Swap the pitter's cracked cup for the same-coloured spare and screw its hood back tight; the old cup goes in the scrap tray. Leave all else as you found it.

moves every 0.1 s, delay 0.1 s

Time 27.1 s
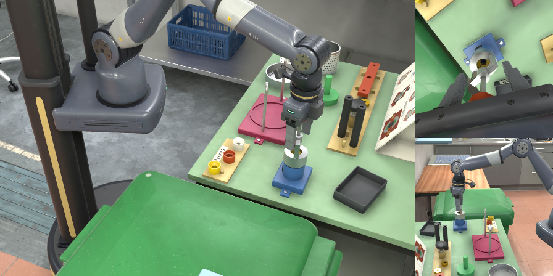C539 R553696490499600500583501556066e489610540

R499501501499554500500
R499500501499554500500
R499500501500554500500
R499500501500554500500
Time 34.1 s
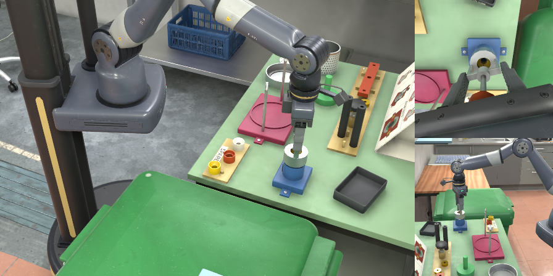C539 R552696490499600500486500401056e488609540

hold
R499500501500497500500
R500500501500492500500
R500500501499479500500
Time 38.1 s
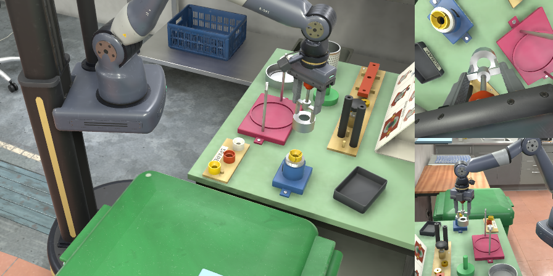C539 R563694522499600500426499567055e491605555

R506514524500483500500
R505516521501483500500
R504518517501483500500
R502522511500483499500
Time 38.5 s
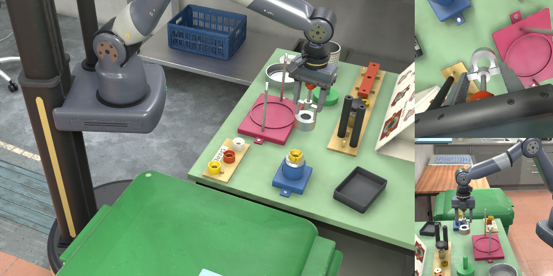C539 R566702530499600501411499545055e494606557

R500525507500484499500
R500522503500487500500
R500519502500490500500
R499515501
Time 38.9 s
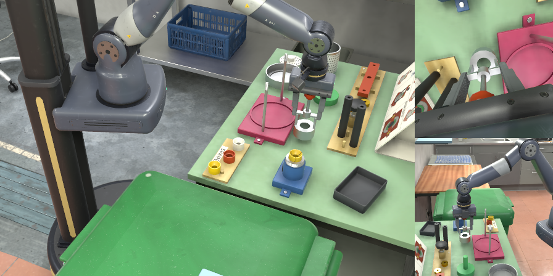C539 R566711531499600501404499528055e497610557

R498511501
hold
hold
hold
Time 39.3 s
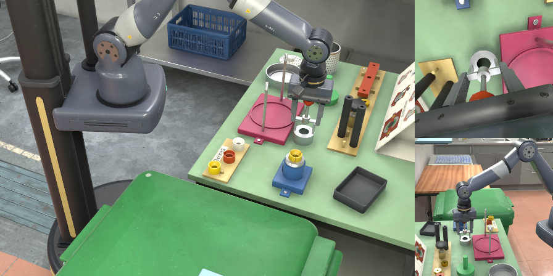C539 R566713531499600501404499528055e498610557

R500501501499500500510
R499501501499500500507
hold
R499500501
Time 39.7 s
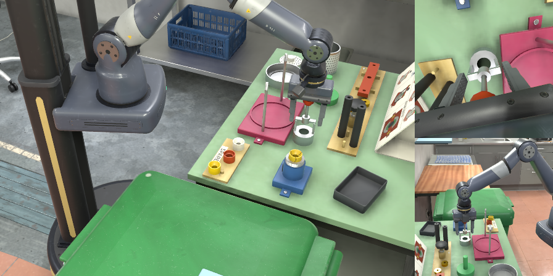C539 R566713531499600500404499528062e498610557

R499497501500498500507
R499491501500495500500
R500483501499492499500
R500475501498488497500
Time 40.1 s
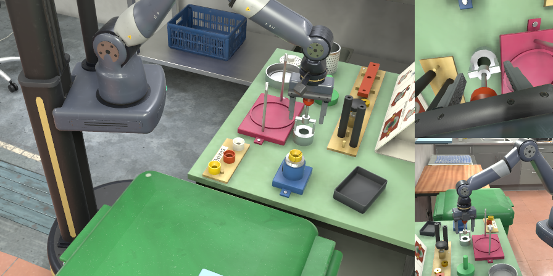C539 R566709531500600499402500521069e497609557

R500470501495486495500
R500469500493485494500
R500472498492485493500
R499475494491486493500
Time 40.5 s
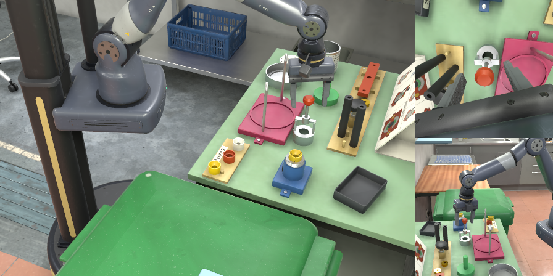C539 R567696530509599491400509499069e488601561

R495479489490487493476
R491485483488488493500
R486492475487489494500
R482498469486490494500
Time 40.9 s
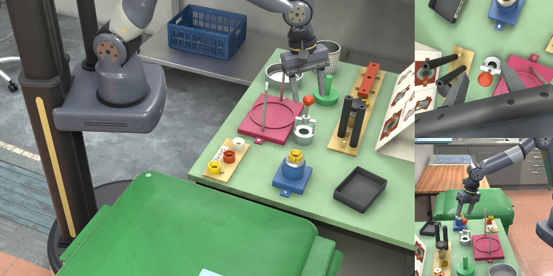C539 R563689522522595478404517478049e479595563

R480502465485490495500
R479504464484491496500
R479505464483492498500
R480506465483493499500
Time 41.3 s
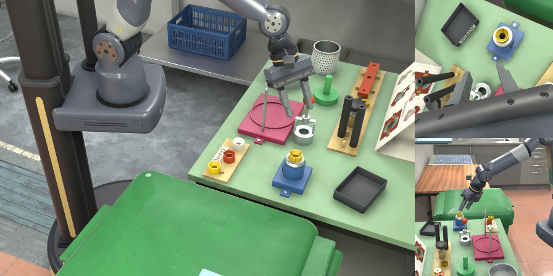C539 R554691506532586460409515461045e472592561

R484509469483493500500
R491513475483493501500
R497515482485493501500
R500513490489494501500
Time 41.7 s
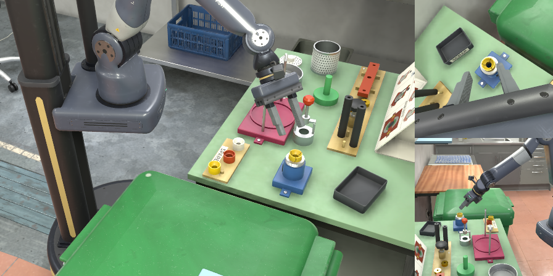C539 R550695494536575445414504448045e474594558

R501509496494496501500
hold
hold
R500501502499500500500
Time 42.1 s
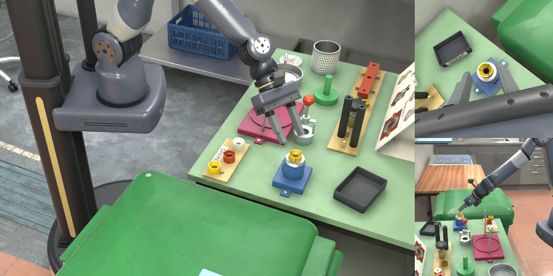C539 R551697493538572442416500445045e476595557

hold
hold
R499501501
hold
hold
R499501501
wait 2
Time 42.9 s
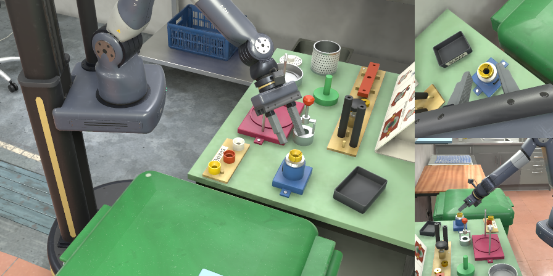C539 R551698493538572442416500445045e476595557

hold
R501508499
R503514496
R505519494
R505521494
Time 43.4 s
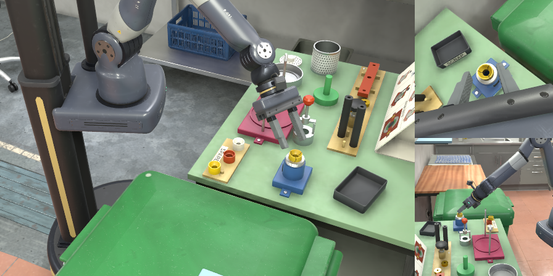C539 R552702491538572442416500445045e480598554

R504517495
R503511496
R501506499
hold
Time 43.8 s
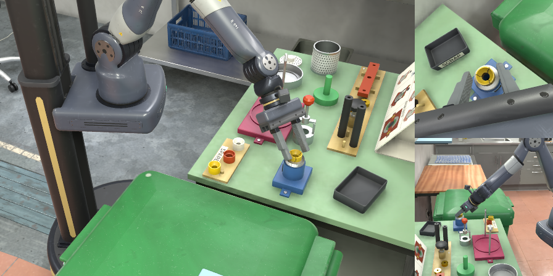C539 R554708488538572442416500445045e484601552

hold
R499501501500500500481
hold
hold
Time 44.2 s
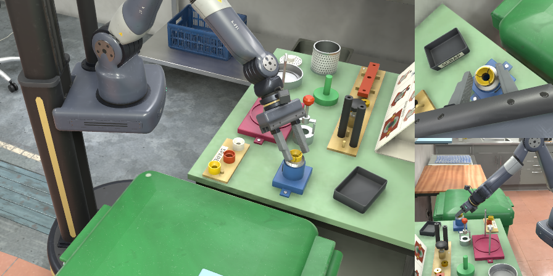C539 R554708488538572442416500445031e484601552

hold
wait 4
R499494502
R500487502
R503484500
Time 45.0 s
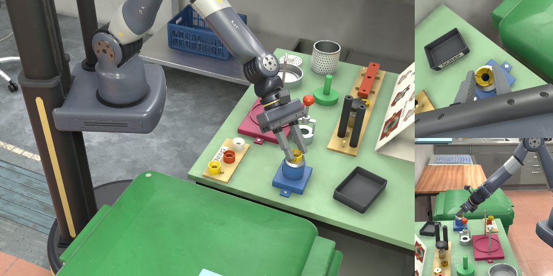C539 R554706488538572442416500445031e482600552

R509486498500499500500
R520494495500498500500
R531503492500498500500
R541510489500498500500
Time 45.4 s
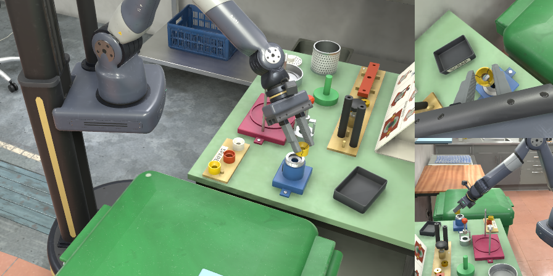C539 R561701486539573443417500444031e485602551

R547512487500497499500
R549513486499497499500
R548512486499497499500
R542512488
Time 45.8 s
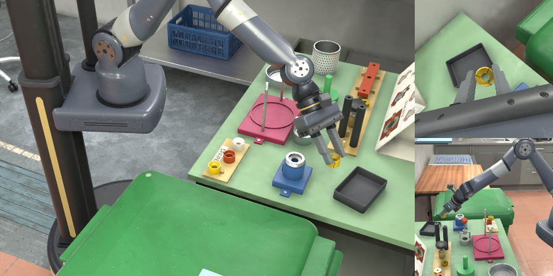C539 R581706480541573444419500441031e498615546

R533512491500498499500
R520512495
R509512498
R502507501
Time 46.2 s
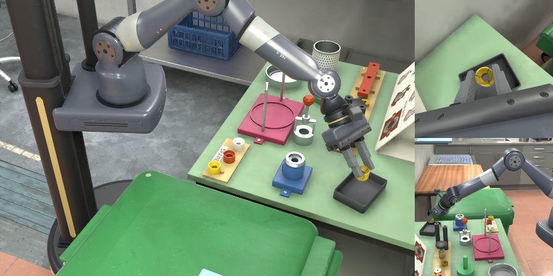C539 R594712476542572446421500439031e505625543

hold
hold
hold
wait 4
R499505502
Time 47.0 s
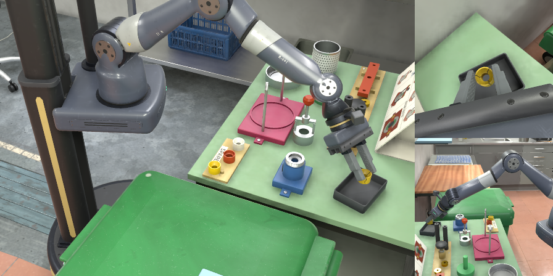C539 R594713476542572445421500439031e505625543

R499510503
R499516503
R499518503
R499517503
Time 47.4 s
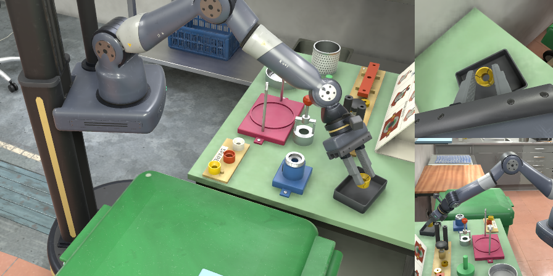C539 R595720476542572445421500439031e507628542

R498515502
R498511501
R498508501
R499505502
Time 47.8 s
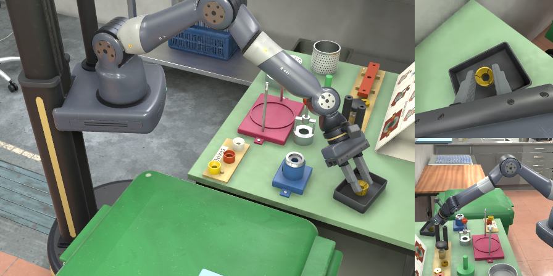C539 R595723476543572445421500439031e509631542

hold
hold
R499500501
hold
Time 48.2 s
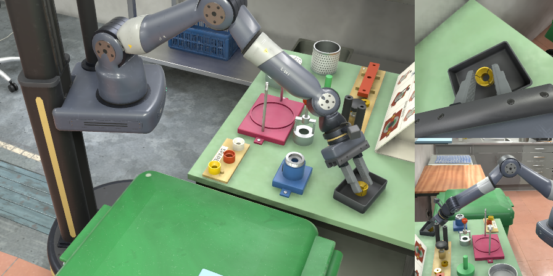C539 R595723476542572445421500439031e509631542

hold
hold
R498500502499500500510
R498500502499500500508
hold
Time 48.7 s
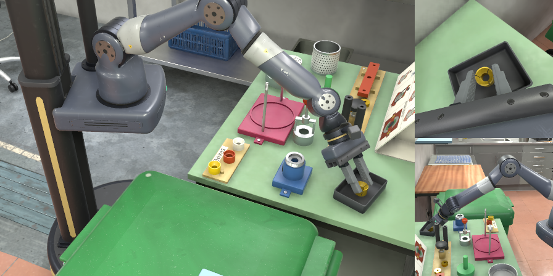C539 R595723476542572445421500439039e509631542

hold
hold
R498497503
R497491504
R494480506
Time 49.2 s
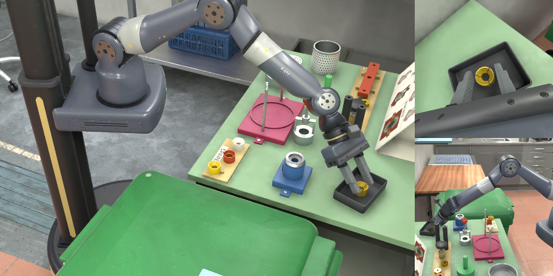C539 R594722477542572445421500439039e508630542

R491471508
R482470510501501500500
R472474511
R461480512500502501500
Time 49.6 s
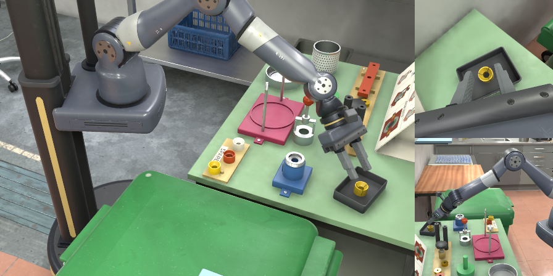C539 R587709480542572445420501440039e501618546

R453483514500503501500
R449486514501503501500
R447487514501504501500
R447489514500504501500
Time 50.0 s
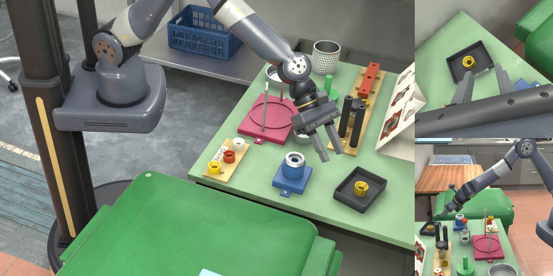C539 R569703485539573444418500442039e487603551

R447491515500504501506
R446495515501504500500
R445498515501505500500
R446502514500506501500
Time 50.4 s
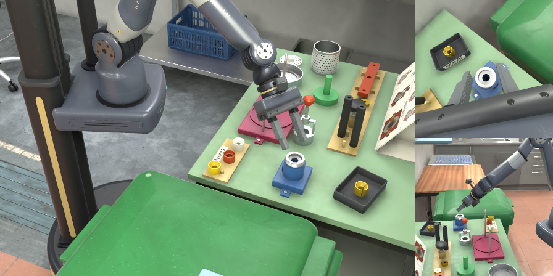C539 R543699491536573442415501448045e472593557

R446504514500506501500
R447507514501506501500
R446510515501506501500
R449512514500507501500
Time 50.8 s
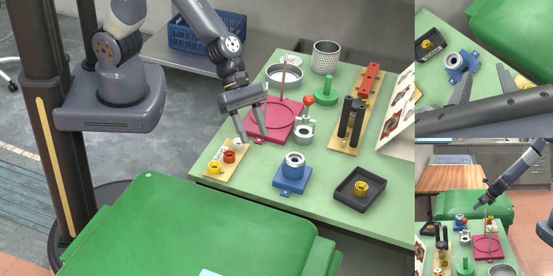C539 R519701497530574440410500456045e461588561

R453513512500507501500
R462516509501506501500
R473520505501505501500
R485521501500504501500
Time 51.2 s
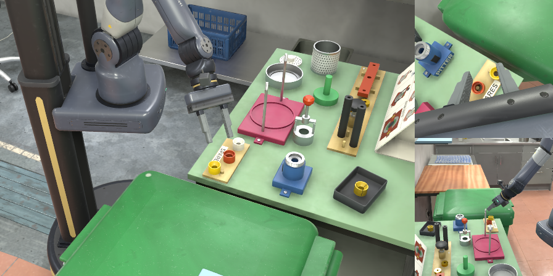C539 R503707501524575438407500464045e459588561

R495518499
R500511499500501500500
R500505500
hold
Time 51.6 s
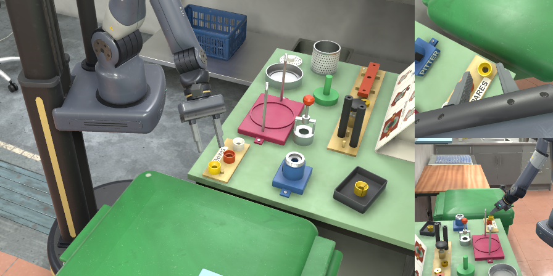C539 R502712500522575438406500466045e463590558

hold
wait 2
R501500502
R502500501
hold
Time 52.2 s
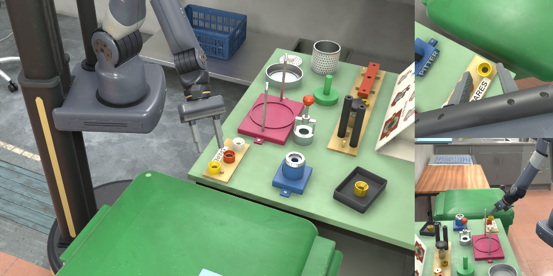C539 R502712500522575438406500466045e464590558

R501501501
hold
hold
R501507499
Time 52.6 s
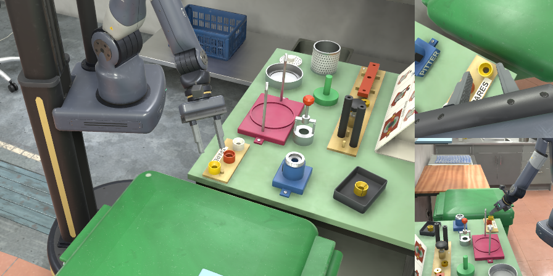C539 R502712500522575438406500466045e464590558

R503513495
R504519492
R504521491
R504517493
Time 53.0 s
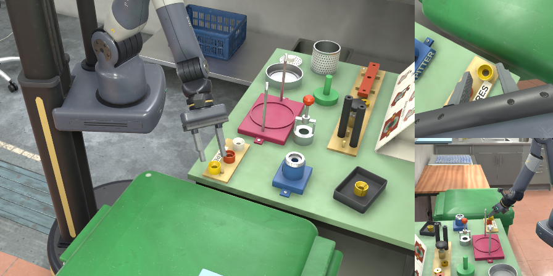C539 R504720496522575438406500466045e471595550

R503511496
R501506499
R500502500
hold
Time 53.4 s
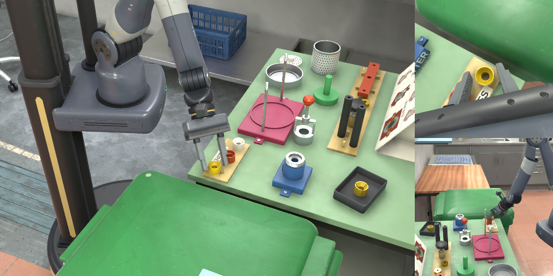C539 R504723495522575438406500466045e474597548

R500500501500500500482
hold
hold
hold
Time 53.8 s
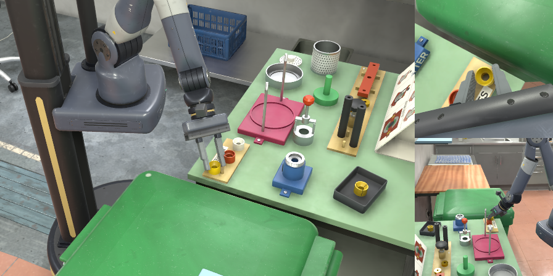C539 R504723495522575438406500466031e474597548

hold
hold
R500493502
R501485502
R502478502
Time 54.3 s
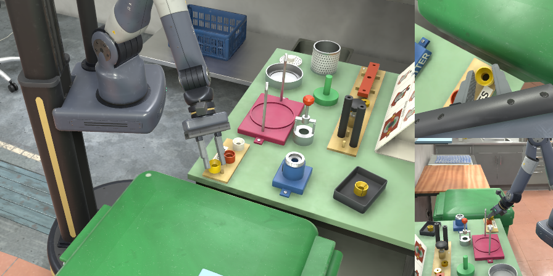C539 R504718495522575438406499466030e471595550

R504474501500499500500
R508477500500498500500
R514483499500497500500
R525488498500496500500
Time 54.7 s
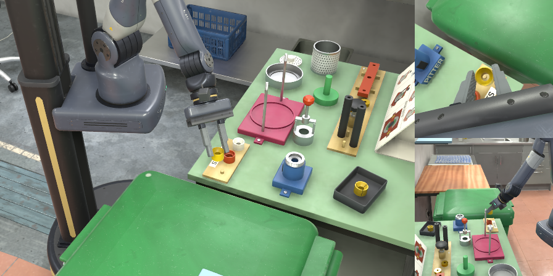C539 R509709494524575439407499463030e464590556

R535489497500494499500
R545490496500493499500
R550490495500493500500
R553491495500493500500
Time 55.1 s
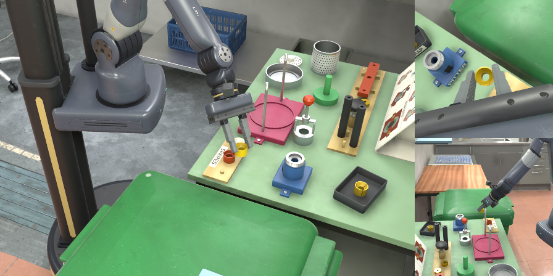C539 R526705492529575441411500455030e468592556

R552491495499493500500
R548493495499493500500
R542494496500494499500
R531498497500496499500
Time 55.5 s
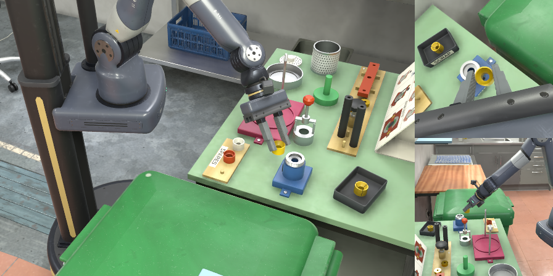C539 R549701489536575444416500446030e477596554

R520503499
R512508500500499500500
R506510501500499500500
R501507502
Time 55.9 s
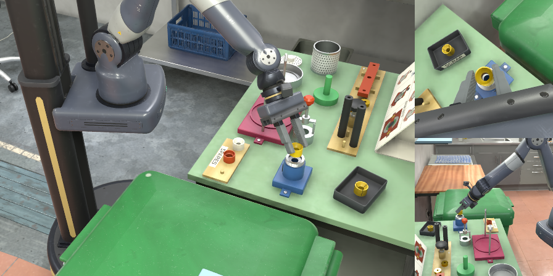C539 R554704488536575445417500445030e481599552

hold
hold
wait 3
R498501502
R497502502
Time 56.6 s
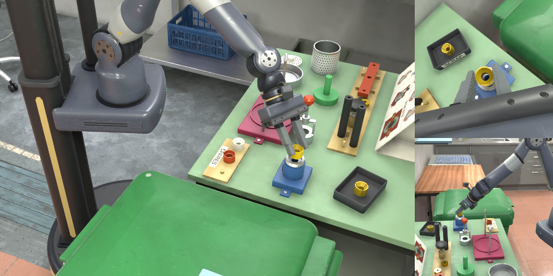C539 R554704488536575445417500445030e481599552

hold
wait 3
R500502501
R500504501
R500506501
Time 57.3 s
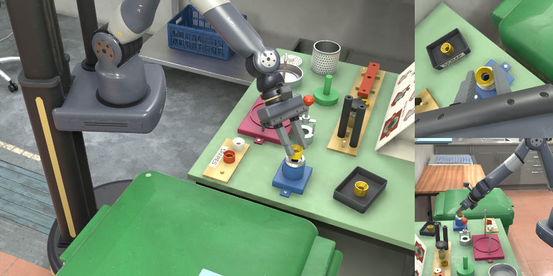C539 R554704488536575445417500445030e482599552

R499506502
R499506502
R499507502
R499507502
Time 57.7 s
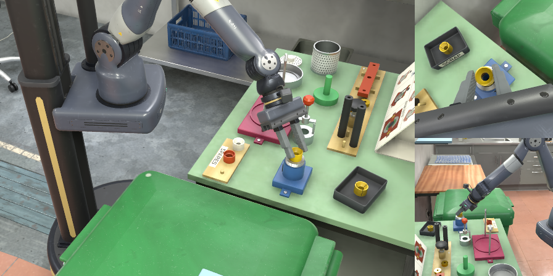C539 R554707488536575445417500445030e483600551

R499506502
hold
hold
R499502502500500500511
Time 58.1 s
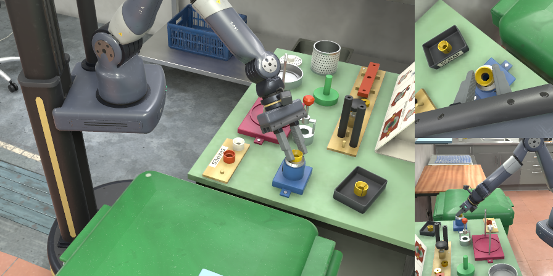C539 R554708488537575445417500445030e484601551

hold
hold
hold
R498500501
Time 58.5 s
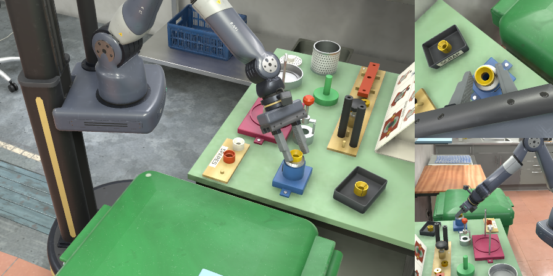C539 R554708488536575445417500445042e484601551

R497495503
R497487506500500500540
R498481510502501500540
R499478513504502499540
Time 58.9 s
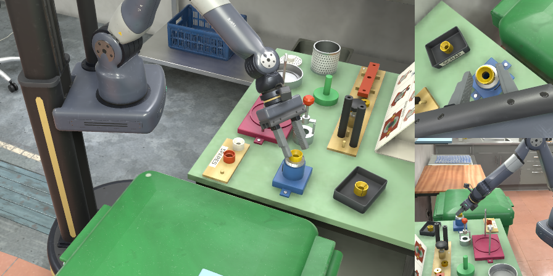C539 R553703490536576445416500445052e480598553

R501483517509506498540
R504490520513509498540
R507493523515510498536
R508494525516511499500
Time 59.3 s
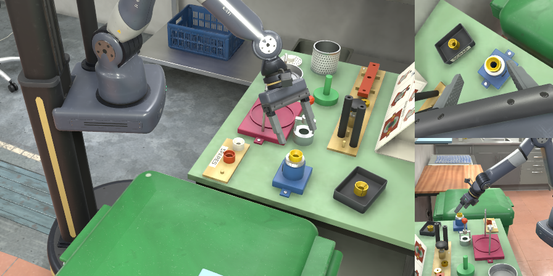C539 R556696499532584457410513459093e477595557

R508493525516512500500
R507493525515512501500
R507493525514512501500
R507493524514513502500
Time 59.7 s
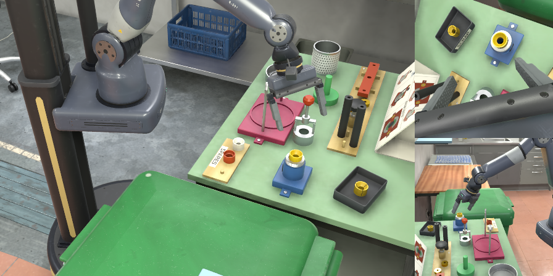C539 R559694508525592469404519477106e478596559

R507493524513513503500
R507493525513513504500
R506493524512513505500
R506493524511514506500
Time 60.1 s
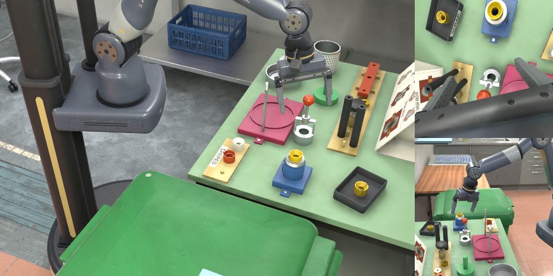C539 R562690518515598484401515500106e482598559

R506494523511514506500
R505497521510514507500
R504501518508514507500
R503506516507513507500
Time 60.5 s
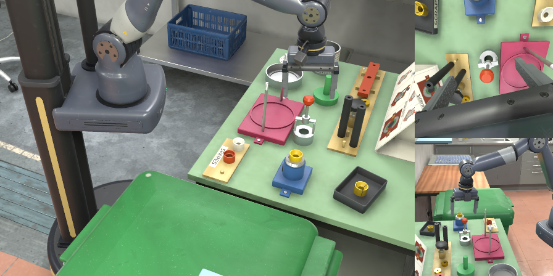C539 R565689528501600497403502526106e488602559

R503517512
R502529509
R501535505500499500500
R500535502
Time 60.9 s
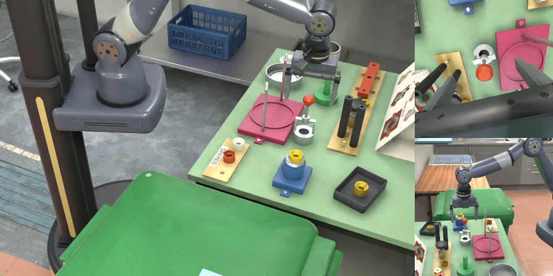C539 R566699531499600500404499529106e494606558

R499527501
R498518501
R499509501
hold
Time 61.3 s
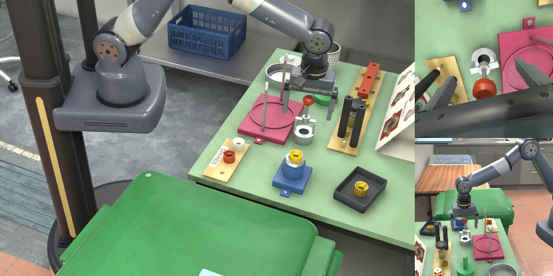C539 R566708531499600500404499528106e496609557

hold
hold
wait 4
R499506501500500500460
R499511501500501500460
